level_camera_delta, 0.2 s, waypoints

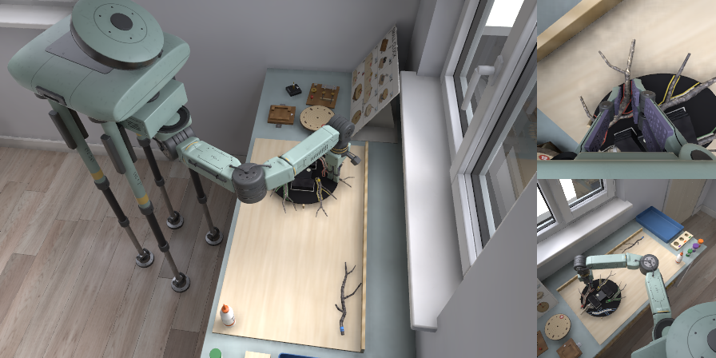R 185 1293 1014, 0 100 1, -60 1 -80, 17. Base. Camera 1338, -4 79 61, 100 5 0

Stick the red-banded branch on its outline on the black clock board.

R500500499500500500502 B500500500
